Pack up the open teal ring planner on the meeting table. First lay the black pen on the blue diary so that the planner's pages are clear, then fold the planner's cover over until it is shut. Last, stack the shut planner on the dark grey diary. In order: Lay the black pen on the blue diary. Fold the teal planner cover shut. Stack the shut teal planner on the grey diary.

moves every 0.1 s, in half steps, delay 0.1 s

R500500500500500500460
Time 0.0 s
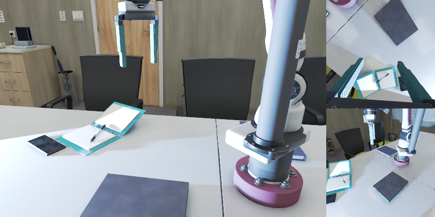C522 R485530401500600500418500443080

R494508506500502500460
R487520517498506502460
R475536529496512504460
R464552541496518504460
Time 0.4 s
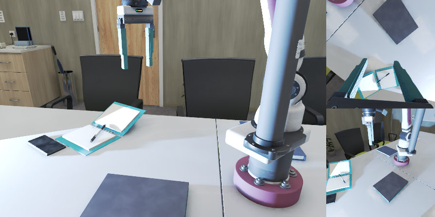C522 R482535404499600498415498447047

R456564552494520506471
R450568558494522508500
R448568562494522508500
R448570562494524508500
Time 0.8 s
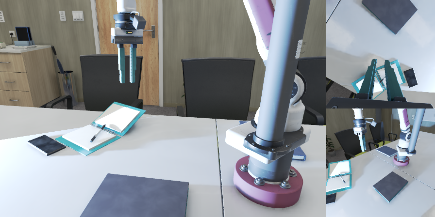C522 R472549417494600493408492461018

R448568562496524508500
R446568564496524508500
R446568566494524508500
R446566566494524508500
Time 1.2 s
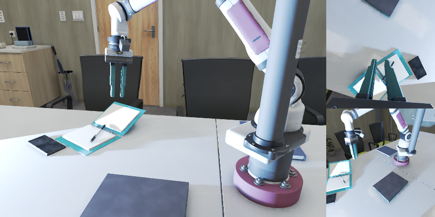C522 R461564430489599490403487479018

R446566566496522510500
R446566566496524510500
R446568564496524508500
R446570562494524508500
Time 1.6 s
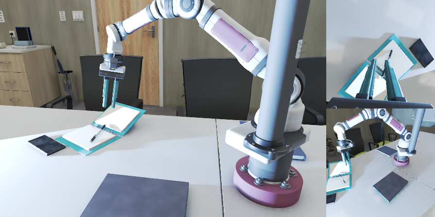C522 R450579444482598488402482497018

R450572554494524510500
R456576542496522508500
R467566527498518506500
R478548513498512506500
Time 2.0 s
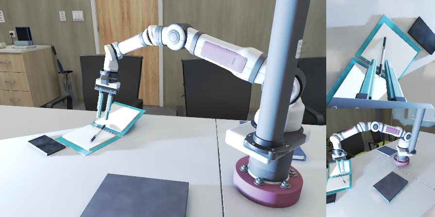C522 R441595453476596487403478513018

R488528506500506506500
R494512502
hold
hold
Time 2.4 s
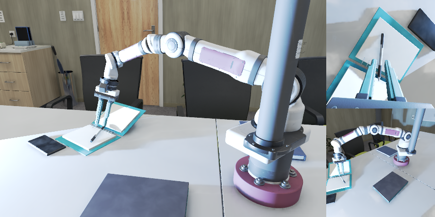C522 R439598454474596488404476515018

R498500500
R496512500
R494524498
R492528498
R492530498
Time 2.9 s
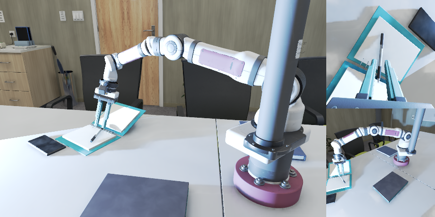C522 R438602454474596488404476515018

R494524500
R496518500
R498510500
R498502500
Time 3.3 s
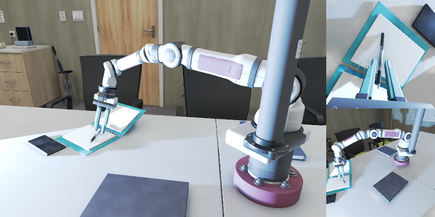C522 R437607453474596488404476515018

hold
R500500500
R500500500500500500482
hold
hold
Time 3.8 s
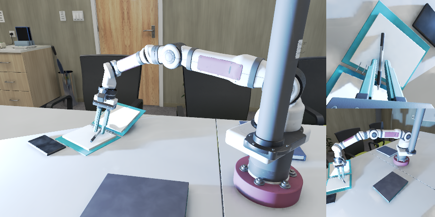C522 R437607453474596488404475515008

hold
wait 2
R500494500
R500480500
R500466500
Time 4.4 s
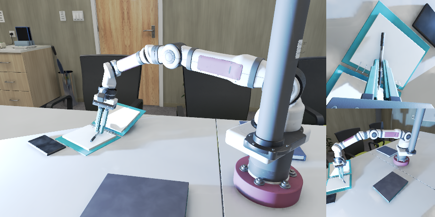C522 R437606453474596488404475515008

R500454500
R500452500
R502462500
R500476500
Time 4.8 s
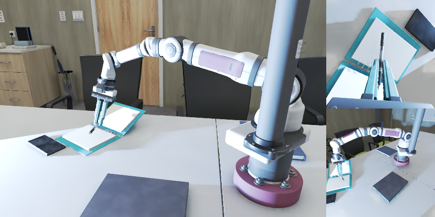C522 R437596453473596488404475515008

R500492500
hold
hold
hold
R514488499500500498500
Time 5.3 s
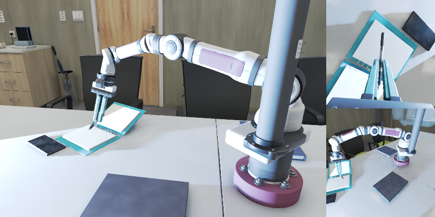C522 R437594453474596488404476515008

R532478497500498494500
R560474496498498490500
R586476495495500486500
R602482492493500486500
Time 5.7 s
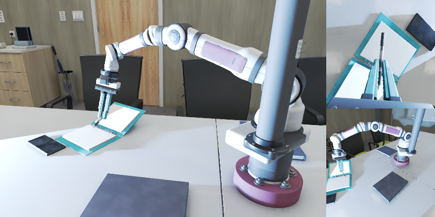C522 R446590453478597487403480515008

R610486492493500486500
R612490492493502484500
R612492492493504486500
R610494494494504488500
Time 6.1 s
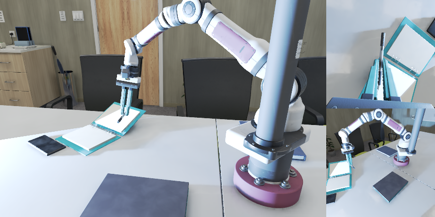C522 R470587452486598484402488517008

R610496494494504488500
R610498494496506488500
R610498492496508490500
R612498492496510492500
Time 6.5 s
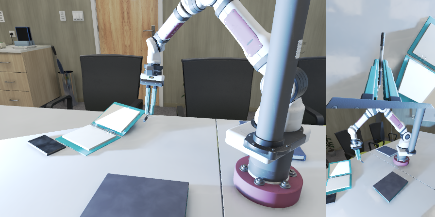C522 R493586450491598481403495522008

R612500494496510492500
R610502494496512494500
R610502494496516494500
R610504494498518494500
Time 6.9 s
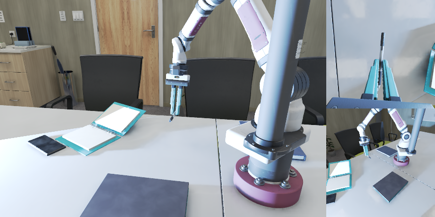C522 R517586449491597479405498531008

R610504494498520494500
R608504494498522496500
R608506494498526496500
R610508494500528496500
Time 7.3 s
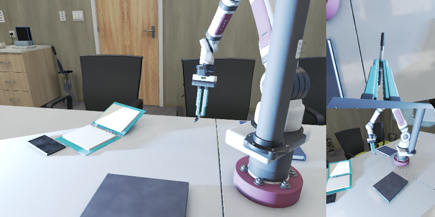C522 R541587447489597479411499546008

R610510494502530496500
R608512494502530496500
R608512494502532496500
R608514494502534496500
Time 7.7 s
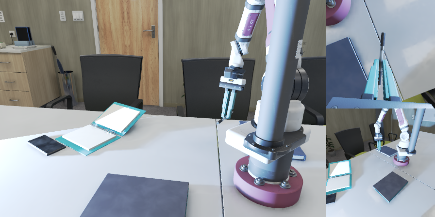C522 R564589446485597483424499565008

R610518494502534494500
R608522494502532494500
R604528494502530496500
R588538495502522496500
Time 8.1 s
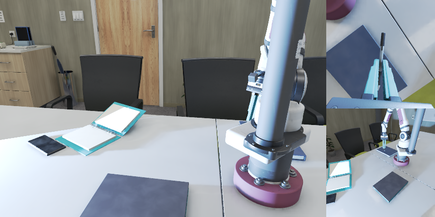C522 R587593444482598489442498581008

R570544495498516496500
R540542499
R514536501
R504526502
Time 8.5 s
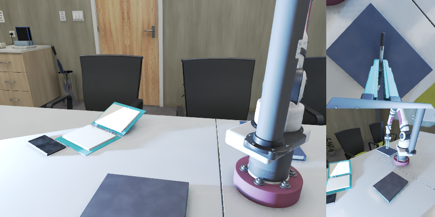C522 R599602443482598490450500587008

R502518500
R500510500
hold
hold
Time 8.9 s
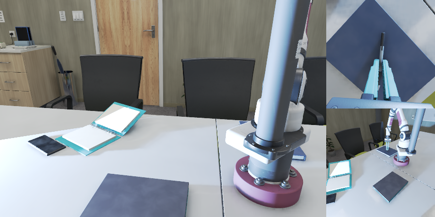C522 R599605443482598490450500587008

R500500500500502500512
hold
hold
hold
R500498502
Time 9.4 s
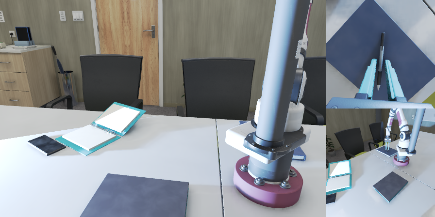C522 R599605443482598490451500587020

R498484502
R492466504502498500500
R472452513506494508500
R449444522509492518480
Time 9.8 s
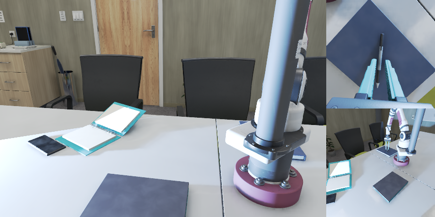C522 R598600444482598491450499587020

R427450529511490522500
R413462533513488524500
R405474534513488526500
R403484534513488526500
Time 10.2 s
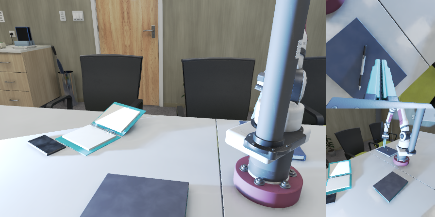C522 R582590451468595497444484581000

R401490534515488525500
R401494534515488527500
R401498534513488528500
R399502534513490526500
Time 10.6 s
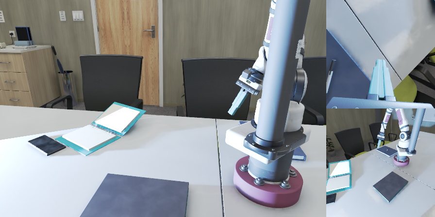C522 R560589458452588502442466574000

R401504534515490525500
R401506534515488525500
R401510534515488525500
R401512534515490525500
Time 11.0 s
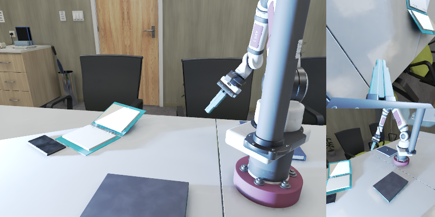C522 R539590465437578505443449564000

R403514532515490525500
R403514532515488525500
R403518532515488525500
R403522532513490526500
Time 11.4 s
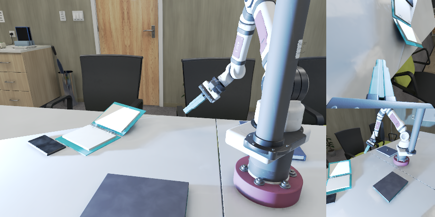C522 R517593472424565506448433553000

R403524530513490526500
R405526528515490525500
R413530525515490523500
R423534521513492522500
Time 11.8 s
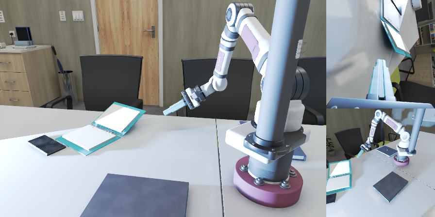C522 R497598479413549504457420542000

R442530514509494516500
R466524507506496510500
R484514503
R494506500
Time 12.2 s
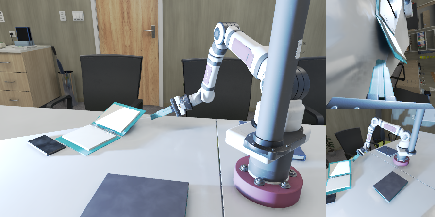C522 R486604481409540503463414535000

hold
hold
R482500501500500502500
R464496501
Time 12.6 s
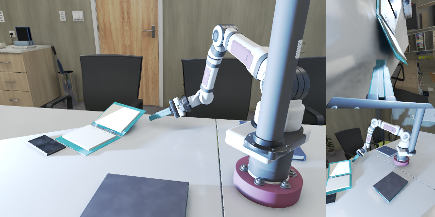C522 R485604482408540503463414535000

R454486500
R454474496
R464456489
R477442483
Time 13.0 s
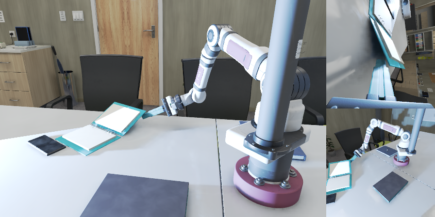C522 R476600481408540503464414535000

R477432473
R473430463500500500500
R464432451
R456438442
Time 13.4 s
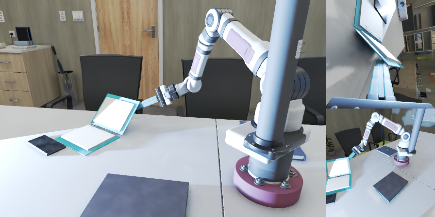C522 R470585474408540504464414535000

R451450434
R449462428
R445476424
R443492424
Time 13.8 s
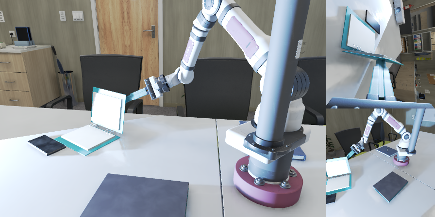C522 R459575459408540504464414535000

R445514426
R447532430
R458552442
R468564453
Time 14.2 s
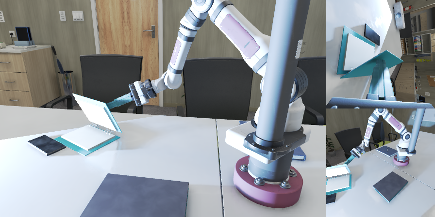C522 R447580444408540504464414535000

R479564469
R487560478
R491550486
R494540492
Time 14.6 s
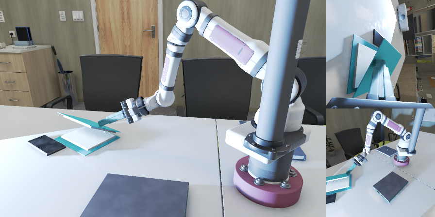C522 R443593437408539503464413535000

R496528494
R498520496
R500516498
R498514498
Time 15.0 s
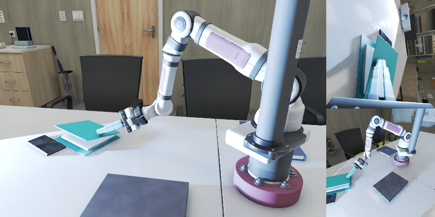C522 R442599436408540503464414535000

R498510498
R500506496
R512496494
R526486491500500500520
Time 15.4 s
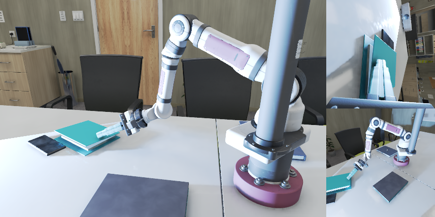C522 R442601435408540503464414535000

R542492486
R551504480
R539518485
R518524493
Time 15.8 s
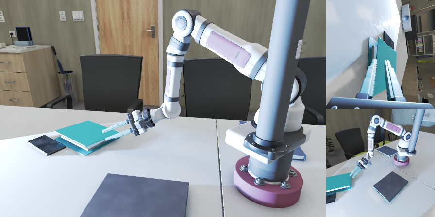C522 R451600432408540504464414535020

R506518498
hold
hold
hold
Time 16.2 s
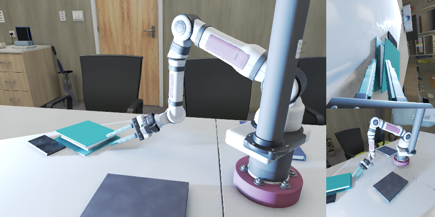C522 R452603432408540503464414535020

R490502504
R480504511
R478506513
R480504513500498500500
R482502511
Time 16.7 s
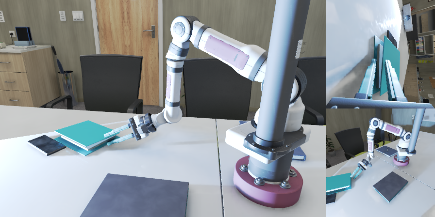C522 R448604434408540503464414535020

R486502511
R488502508
R490500508
hold
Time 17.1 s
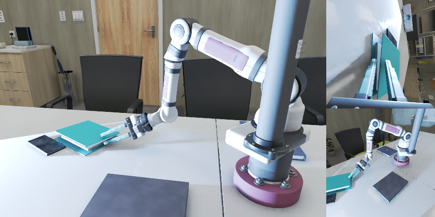C522 R445604436408540502464414535020

hold
R500500500500500500480
hold
hold
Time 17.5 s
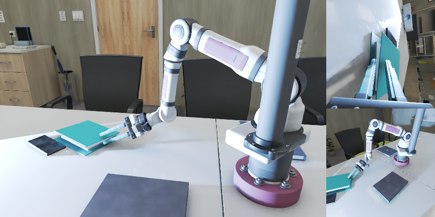C522 R445604436408540502464414535010

hold
R500498500
R500488500496500494500
R500476500492502490500
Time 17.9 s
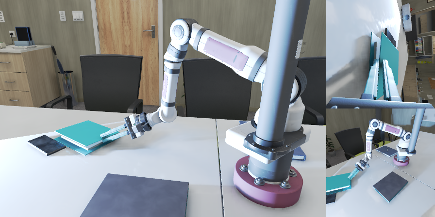C522 R445603436408540502464414535008

R500460500489502484500
R500448500485500481500
R500442498483500479500
R500440498483500479500
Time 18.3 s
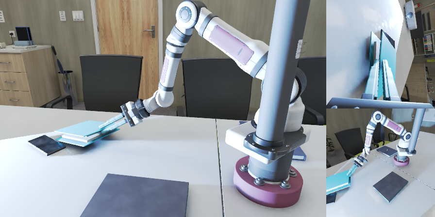C522 R445592437414551500454422542007

R500444498483500479500
R500450500485500481500
R500456500485500483500
R500462500485500483500
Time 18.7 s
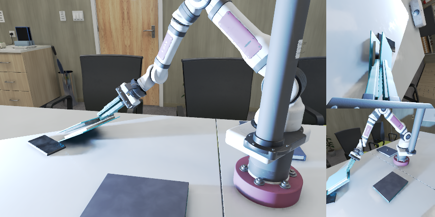C522 R445580436421562494444433549005

R500466500487502482500
R500466498487502482500
R500466498485500483500
R500468498483500481500
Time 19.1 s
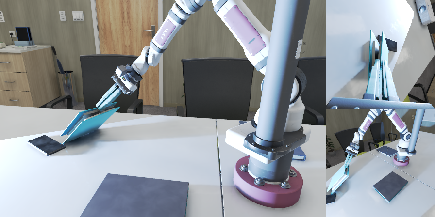C522 R445572437429570489437445555004

R500466498481502479500
R500466498481502475500
R500472500479500471500
R500476500477500469500
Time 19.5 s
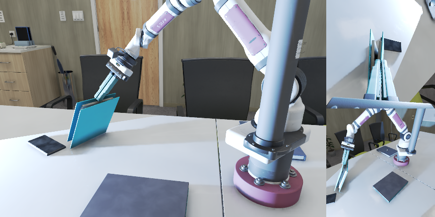C522 R444565437443579480429464561003

R500470500479502471500
R500462498481502475500
R500460500485500481500
R498466500489500486500
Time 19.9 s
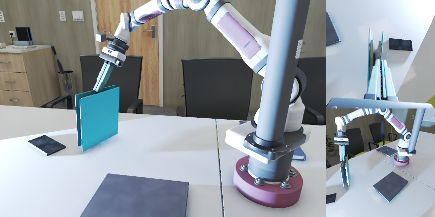C522 R445557437460586468425489565002

R498470500492500492500
R498474500494500494500
R500486500496500496500
R500494500
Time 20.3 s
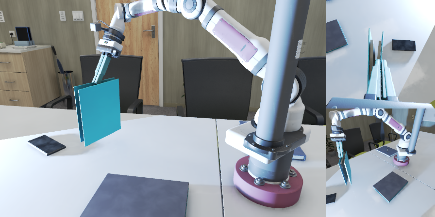C522 R445552437465587464424497565002

hold
hold
R504494492500494500500
R507490482500488500500
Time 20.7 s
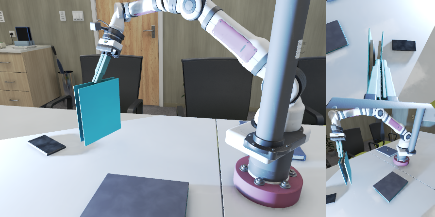C522 R445552436466587464423496564002

R511490472498482500500
R517492461498474500500
R520492451500468500500
R522492443500464500500
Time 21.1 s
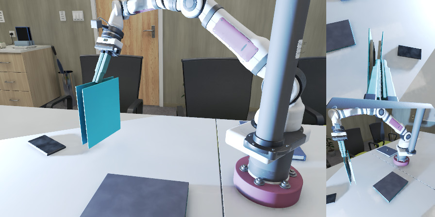C522 R448550428473587458413496549002

R524492439500462500500
R526492437498462500500
R526494437498462500500
R524494439498462500500
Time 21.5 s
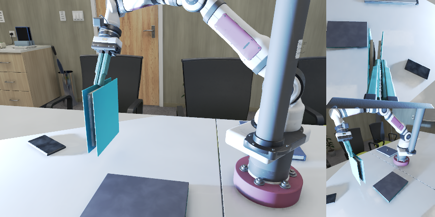C522 R453549414485586452403496522002

R524494439500462498500
R526496437500462498500
R526494439498462500500
R526494439498462500500
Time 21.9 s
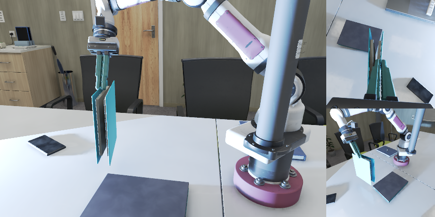C522 R459548401500586450400496494002

R524496439500460500500
R524498437500460500500
R524496439498462498500
R526496439498464498500
